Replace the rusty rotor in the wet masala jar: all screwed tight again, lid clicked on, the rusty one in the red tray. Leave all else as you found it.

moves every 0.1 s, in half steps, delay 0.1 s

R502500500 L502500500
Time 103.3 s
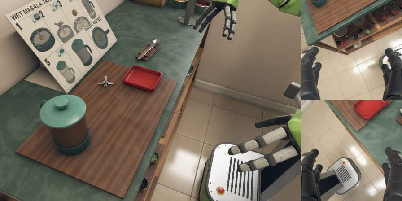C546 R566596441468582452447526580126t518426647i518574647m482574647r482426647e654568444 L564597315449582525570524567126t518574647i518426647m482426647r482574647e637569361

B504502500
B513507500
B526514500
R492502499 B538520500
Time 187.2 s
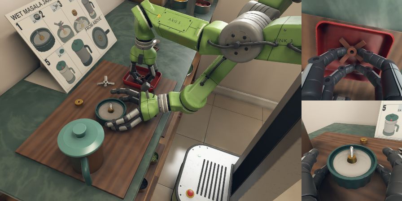C546 R480632366403525499498500600126t519427646i518569647m482554646r482447646e586568406 L501635411500600500598501479018t518517647i518483647m482500643r482515644e560559363

L500494500t500509500i500492500m500482503r500509502e500504500
L500484500t501509500i500491500m500481503
L494470499500502500500t501503500i500496500m500484502r500504501
L483464496500506500500t500499500i500499500m500491501r500501501
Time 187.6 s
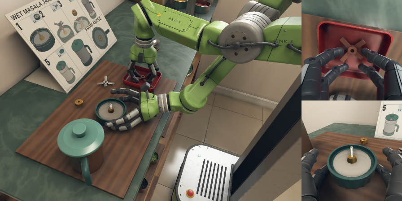C546 R479632366403525499498500600126t519427646i518569647m482554646r482447646e586568406 L501633411500600500598500479035t518526647i518475647m482483646r482523646e560559362

L456468489498516500500i500502500
L428478482498524500500
L403490477500532500500
L390496474500536500500
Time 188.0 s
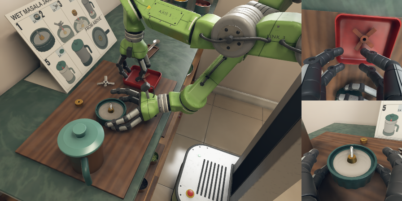C546 R480632366403525499499500600126t519427646i518569647m482554646r482447646e586568406 L490628408500600500594500466032t518524647i518476647m482478646r482523647e555557364

L388498474500538500500
L397498475500536502500
L421498481500528502500
L448498488500518502500
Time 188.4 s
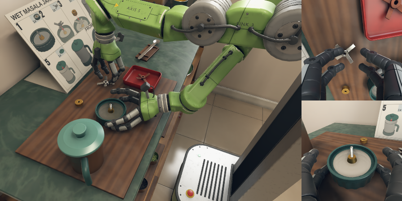C546 R479632366403525499498500600126t519427646i518569647m482554646r482447646e586568406 L469628403501600500583499444031t518524647i518476647m482477646r482523647e537552368

L477498495
L494498499
L502500500500500502500
hold
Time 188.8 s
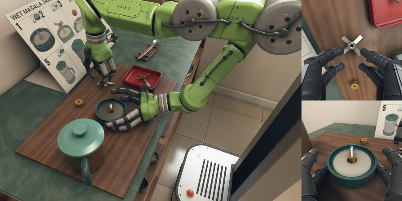C546 R480632366403525499499500600126t519427646i518569647m482554646r482447646e586568406 L464627402500600500579500439031t518524647i518476647m482477646r482523647e532550369

hold
L500508502
L502518502
L502526502
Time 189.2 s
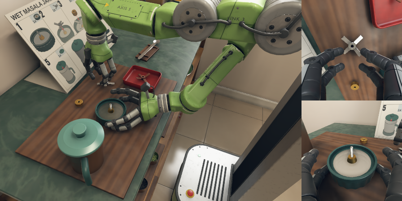C546 R480632366403525499499500600126t519427646i518569647m482554646r482447646e586568406 L464629402500600500579500439031t518524647i518476647m482477646r482523647e532550369

L502530500
L500530500
L502526500
L502518500
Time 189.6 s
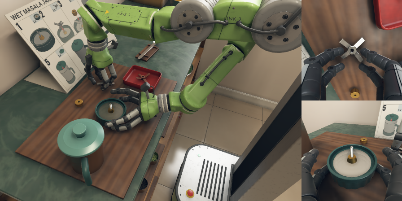C546 R479632366403525499499500600126t519427646i518569647m482554646r482447646e586568406 L464635402500600500579500439031t518524647i518477647m482477646r482523647e531552369

L502512500
hold
hold
L502506500t500497500i500502500m500502500r500497500
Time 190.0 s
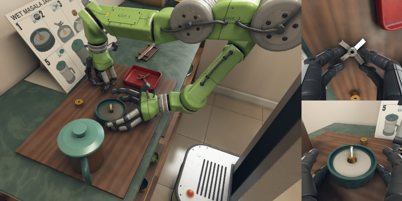C546 R480632366403525499499500600126t519427646i518569647m482554646r482447646e586568406 L464636402500600500579500439031t518524647i518477646m482477646r482524646e530552369

Lt500495500i500504500m500504500r500495500
hold
Lt500495500i500504500m500504500
Lt500495500i500504500m500504500r500495500
Lt500495500i500504500m500504500
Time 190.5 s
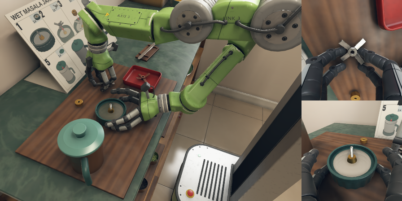C546 R480632366403525499499500600126t519427646i518569647m482554646r482447646e586568406 L464636402500600500579500439023t518520647i518480646m482481646r482520646e530552369

Lt500495500i500504500m500504500r500495500
Lt500495500i500505500m500504500r500495500
Lt500499499i500499500m500504500r500495500
L502508500t500500499m500504500r500495500
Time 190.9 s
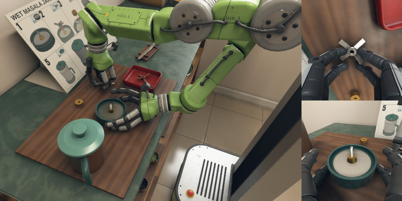C546 R480632366403525499499500600126t519427646i518569647m482554646r482447646e586568406 L464636402500600500579500439018t518517647i518483647m482485646r482515646e530552369

Lm500504500r500495500
Li500499500m500504500r500495500
Lm500504500
Lm500504500r500496500
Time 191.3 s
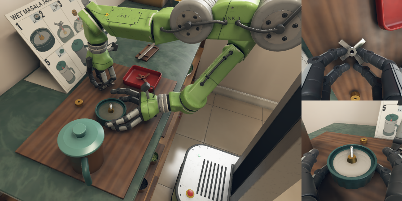C546 R480632366403525499498500600126t519427646i518569647m482554646r482447646e586568406 L464636402500600500579500439019t518517646i518483646m482490646r482511646e530552369

Lm500504500r500496500
Lt500501500m500504500r500496500
Lt500494498i500509497m500507497r500493497
Lt500487495i500518493m500516491r500483491
Lt500482493i500525489m500523487r500477487
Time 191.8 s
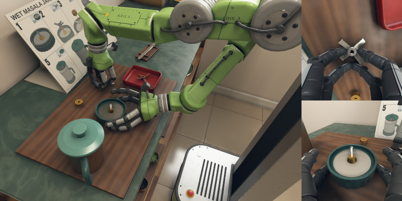C546 R480632366403525499498500600126t519427646i518569647m482554646r482447646e586568406 L464636402500600500579500439019t518517646i518483646m482494646r482507646e530552369

Li500522490
Lm500521488
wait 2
L502500500
L502492500
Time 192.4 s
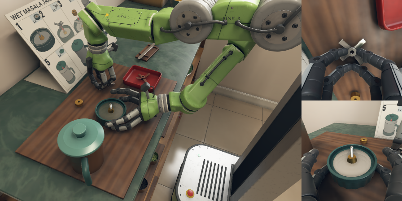C546 R480632366403525499498500600126t519427646i518569647m482554646r482447646e586568406 L464637402500600500579500439014t518515646i518486645m482495645r482506645e530552369

L502474500500498500500
L502452500500492500500
L504430498500480500500
L507418495500470500500
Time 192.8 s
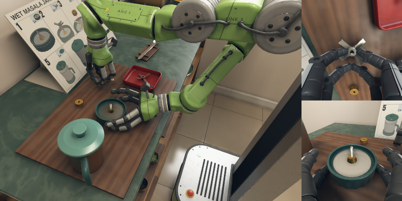C546 R479632366403525499498500600126t519427646i518569647m482554646r482447646e586568406 L464630402500600500582500442013t518515646i518486645m482495645r482506645e531551369

L510420483500464500500
L516436464500460498500e522490477
L523466435500456498500
L530494410500456498500
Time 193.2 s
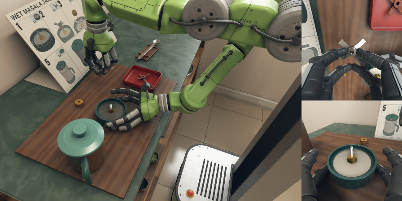C546 R479632366403525498498500600126t519427646i518569647m482554646r482447646e586568406 L466615397499600501594501465013t518515646i518486645m482495645r482506645e536548365

L536514391498456498500
L538518387498458498500
L536520391500458498500
L533520402500462498500
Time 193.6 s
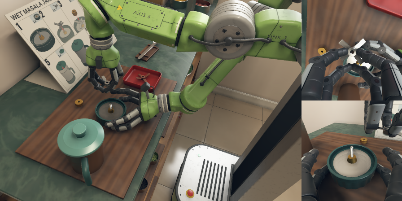C546 R479632366403525499499500600126t519427646i518569647m482554646r482447646e586568406 L473618376499600500600501495013t518515646i518486645m482495645r482506645e546551355

L526516425498470498500
L518510450498480500500
L509504477
hold
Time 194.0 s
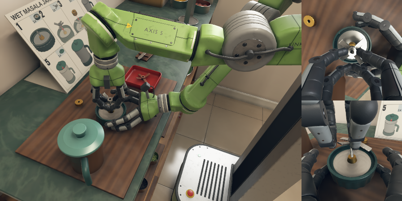C546 R479632366403525499498500600126t519427646i518569647m482554646r482447646e586568406 L478620362499600501599501514013t518515646i518486645m482495645r482506645e554554348

hold
hold
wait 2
L500502500500498500500
L500506502500496500500
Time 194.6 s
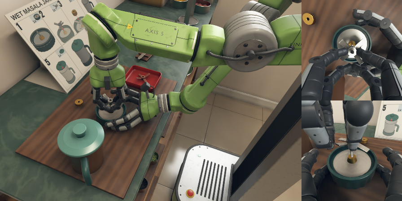C546 R479632366403525499498500600126t519427646i518569647m482554646r482447646e586568406 L478620362500600500599500514013t518515646i518486645m482495645r482506645e554554348

L502508502500494500500
L502510502500490500500
L502510500500488500500
L502510500500488500500
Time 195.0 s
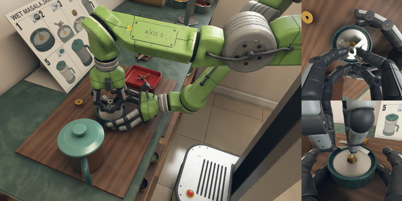C546 R479632366403525499498500600126t519427646i518569647m482554646r482447646e586568406 L478622362500600500598500519013t518515646i518486645m482495645r482506645e554554348

L504510500500488500500
L504510502500488500500
L504510502500488500500
L502510502500490500500
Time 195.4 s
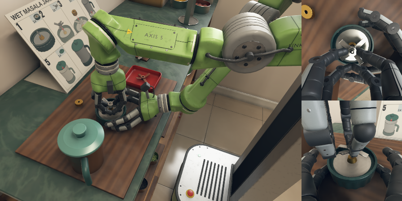C546 R479632366403525499499500600126t519427646i518569647m482554646r482447646e586568406 L479624362500600500596500527013t518515646i518486645m482495645r482506645e554555348

L502512502500490500500
L502510502500488502500
L504510502500490502500
L502508502500492500500
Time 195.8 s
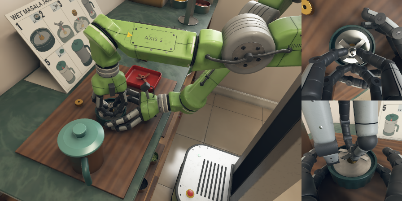C546 R479632366403525499499500600126t519427646i518569647m482554646r482447646e586568406 L479627362500600500594500535013t518515646i518486645m482495645r482506645e554555348

L502504500500494500500
hold
hold
hold
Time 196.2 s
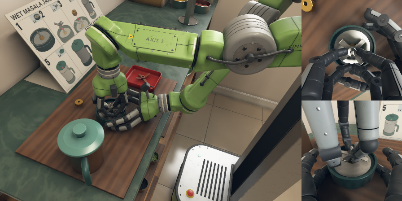C546 R479632366403525499498500600126t519427646i518569647m482554646r482447646e586568406 L479628362499600500592500539013t518515646i518486645m482495645r482506645e554556348

Lt500492497i500511496m500511495r500489495
L500500500t500499500i500501500m500501500r500499500
Lt500501500i500499500m500499500r500501500
Lt500501500i500499500m500499500r500501500
Lt500502499i500498499m500498499r500502499
Lt500502500i500498500m500498500r500502500
L502494502t500509500i500490500m500487500r500513500
L502486502t500513500i500487501m500483501r500517501
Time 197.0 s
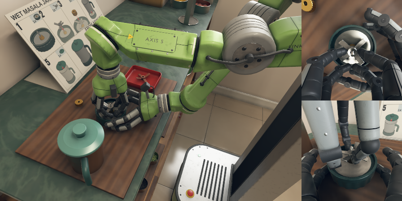C546 R479632366403525499498500600126t519427646i518569647m482554646r482447646e586568406 L479628362500600500592500539020t518519646i518482645m482492646r482509646e554556348

L498474502500498500500t500509501i500491501m500484501
L491470505500492500500t500502501i500497501
L469478514500480500500t500497500i500501500r500504500
L448494524500468500500i500502500
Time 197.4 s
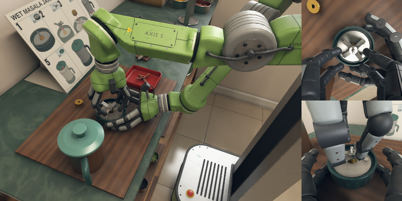C546 R480632366403525499499500600126t519427646i518569647m482554646r482447646e586568406 L478623363499600500591500542040t518528647i518472647m482475647r482525647e554554348

L431508534500456500500m500499500
L422514539500450500500
L416516544500448502500
L422516537500450502500r500494499
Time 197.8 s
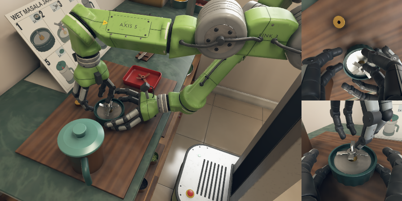C546 R479632366403525499498499600126t519427646i518569647m482554646r482449647e585568406 L463625369501600500573499568036t518526646i518474646m482474647r482529647e540550352

L443512529500462502500r500498500
L464506518500476504500
L485502508500488504500
hold
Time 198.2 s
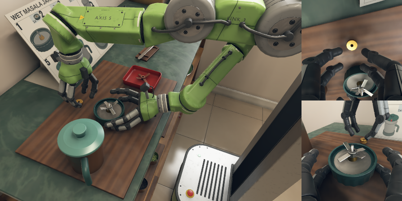C546 R479632366403525499498499600126t519427646i518569647m482554646r482449646e586568406 L452627374501600500555500583036t518526646i518474646m482474647r482526647e525544357

hold
hold
L502498502
L502502502
L502510502
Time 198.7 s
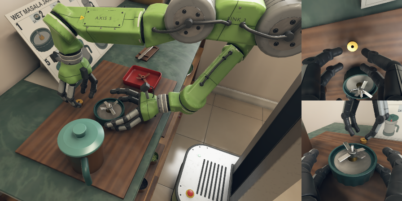C546 R479632366403525499498499600126t519427646i518569647m482554646r482449647e586568406 L452627374500600500554500584036t518526646i518474646m482474647r482526647e525544357

L502520502e496518500
L502526502
L504530502
L502526502
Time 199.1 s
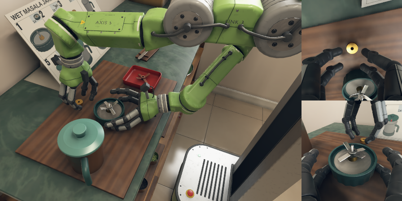C546 R479632366403525499498499600126t519427646i518569647m482554646r482449647e586569406 L452631374500600500554500584036t518526646i518474646m482474647r482526647e525547357

L504522502
L502514502
L502508500
hold
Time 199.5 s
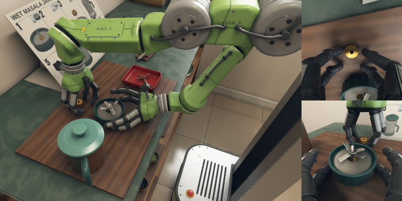C546 R479632366403525499498499600126t519427646i518569647m482554646r482449647e586569406 L452636374500600500555500584036t518526646i518474646m482474647r482526647e524549357

hold
hold
Lt500496500i500505500m500505500r500495500
L502502502
Lt500496500m500505500r500495500
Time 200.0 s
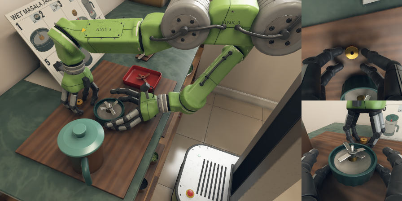C546 R479632366403525499498499600126t519427646i518569647m482554646r482449647e586569406 L452636374500600500554500584032t518524646i518476646m482476647r482525647e524549357

Lt500496500i500505500m500505500r500495500
L502502500t500496500i500504500m500505500r500495500
Lt500496500i500504500m500505500r500495500
Lt500496500i500500501m500505500r500495500
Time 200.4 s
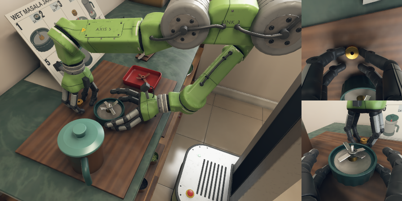C546 R479632366403525499498499600126t519427646i518569647m482554646r482449647e586569406 L452636374500600500554500584023t518520646i518481647m482481647r482520647e523549357

Lt500501500i500499500m500505500r500495500
Lm500505500r500495500
Lm500505500r500495500
Lm500505500r500495500
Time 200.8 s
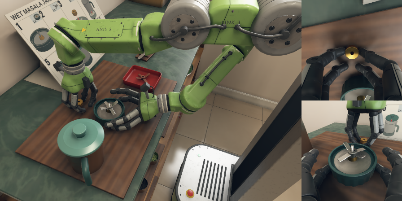C546 R479632366403525499498499600126t519427646i518569647m482554646r482449647e586569406 L452636374500600500554500584024t518520647i518480647m482486647r482515647e523549357

Lm500505500r500495500
Lm500505500r500495500
Lm500505500r500495500
Lm500505500r500495500
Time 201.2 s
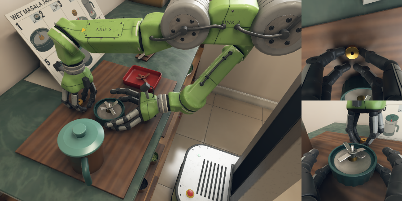C546 R479632366403525499498499600126t519427646i518569647m482554646r482449647e586569406 L452636374500600500554500584025t518521646i518480647m482491647r482510647e523549357

Lr500495500
Lt500497499i500504499m500503498r500497498
Lt500490497i500514496m500513494r500488494
Lt500484494i500523491m500521488r500479488
Lt500483493i500524489m500523486r500477487
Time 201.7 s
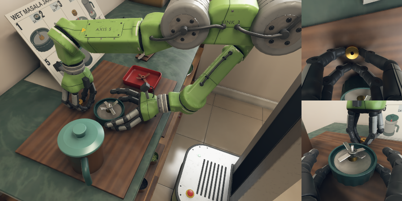C546 R479632366403525499498499600126t519427646i518569647m482554646r482449647e586569406 L452636374500600500554500584022t518519646i518482646m482494646r482507646e523549357

Lm500522487
L504496502i500523490
L504490502
L510478499500496500500
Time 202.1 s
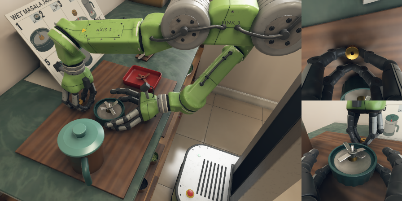C546 R479632366403525499498499600126t519427646i518569647m482554646r482449646e586569406 L452636374500600500554500584019t518518646i518483646m482496645r482506645e524549357

L522470496500488500500
L543464489500474500500
L566464482500462500500
L582462479500454498500
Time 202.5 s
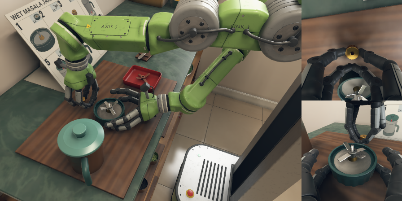C546 R479632366403525499498499600126t519427646i518569647m482554646r482449646e586569406 L456631373499600500547500588019t518518646i518483646m482496645r482506645e530549356

L592466476500450496500
L602474472499450494500
Ri500505500 L596482473499452494500
Ri500500502m500497500r499525492 L560474483500464496500
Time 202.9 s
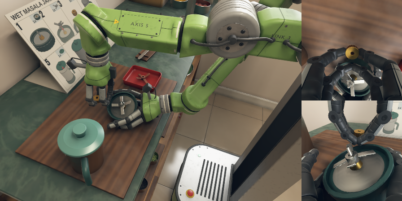C546 R481633366403526498498500600126t519427646i518572645m482518642r482468645e587569406 L473624369498600500515500599019t518518646i518483646m482495645r482506645e548549351

Ri500494504m502506503r498525492 L547494491499476494500
Ri500491505m502510504r497523493 L532506496
Ri500488506m502508503r497522493 L522514498497494494500
Rt500499500i500487507m503505502r497521494
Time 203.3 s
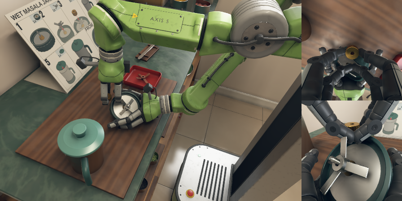C546 R481633366403524498498500600126t519426646i518577645m482518642r482468646e587570407 L480618367498600501496499600019t518518646i518483646m482497644r482507645e556546349

hold
Ri500497501r500517496
Rt500501500i500497501m500500499r500507499 L512516497
Rt500501500r500501500 L510514497
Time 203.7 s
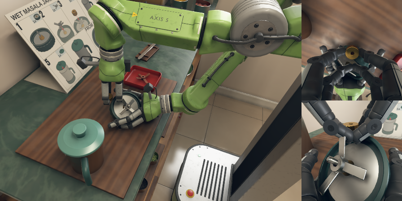C546 R481633367403524498498500600126t519425646i518580645m482522644r482466645e587570407 L481618367499600500495500600019t518518646i518483646m482497644r482507645e556546349

R492502501t500499500i500498501m500501500r500500501 L506510497
R494500501t500497499m500502500r500499500 L502504498
R494498501t500497499m500503500r500498500 L498494498
R496496500t500497500i500496502m500511502r500492501 L496482498
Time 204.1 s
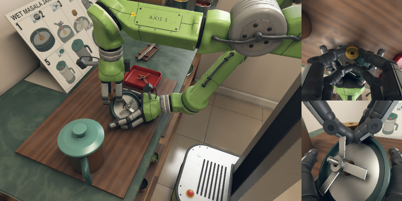C546 R481633367403524498498500600126t519425646i518580644m482523643r482465645e587570407 L480617367500600500495500600019t518518646i518483646m482497645r482507645e555545349

Ri500494502m500527503r500478501 L496478498
R504494502t500501501i500494502m500538502r500464499 L498480500
Rt500503501m500536501r500457495 L500488502
Rt500503500i500499500m500532498r500471495
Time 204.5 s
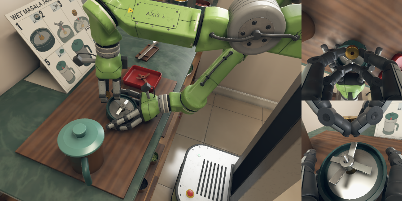C546 R480633367403526499498500600126t519422646i518575647m482546647r482445647e587569407 L479614366500600500495500600019t518518646i518483646m482496645r482506645e554544349

R506500503t500502500m500523497r500494500 L502498502
Ri500501500m500509500r500507504
Rt500501500m500499501r500509504
R504498502
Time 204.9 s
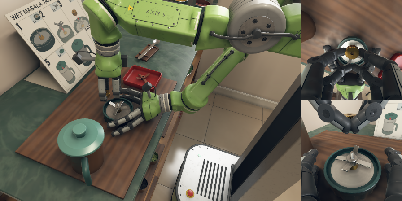C546 R481633367404526499498500600126t519425647i518574647m482579645r482421645e588569407 L479614366500600500495500600019t518518646i518483646m482496645r482506645e554544349

hold
R504496504
R504496502
R504498504
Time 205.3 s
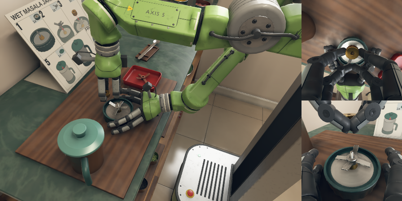C546 R481633367404526499498500600126t519426647i518574647m482574646r482426647e588569408 L479614366500600500495500600019t518518646i518483646m482496645r482506645e554544349

hold
R504498502
R504498502
R506498503
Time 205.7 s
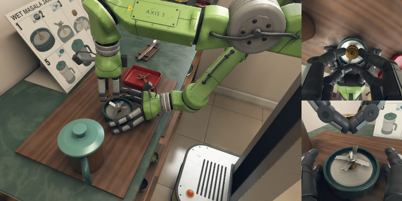C546 R482632367404526499498500600126t519426647i518574647m482574646r482426647e588569408 L479614366500600500495500600019t518518646i518483646m482496645r482506645e554544349

R508498503
R510496503
R512496503
R517496506
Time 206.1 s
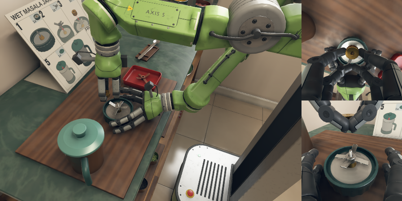C546 R483632367404526499498500600126t519426647i518574647m482574646r482426647e590569409 L479614366500600500495500600019t518518646i518483646m482496645r482506645e554544349

R517496506
R519496506
R519496504
R519498504
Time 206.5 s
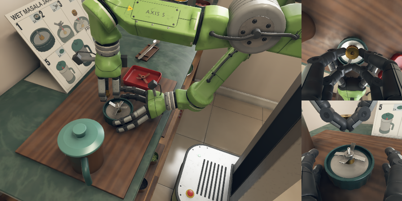C546 R486632368404526499499500600126t519426647i518574647m482574646r482426647e592569410 L479614366500600500495500600019t518518646i518483646m482496645r482506645e554544349

R517496504
R517496504
R519498506
R517498506
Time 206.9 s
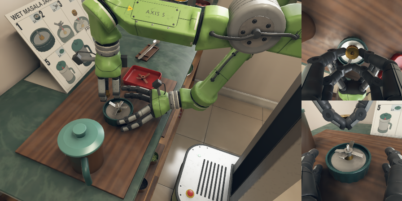C546 R489632369404526499498500600126t519426647i518574647m482574646r482426647e595569412 L479614366500600500495500600019t518518646i518483646m482496645r482506645e554544349

R513498505
R508496501
R506498501
hold
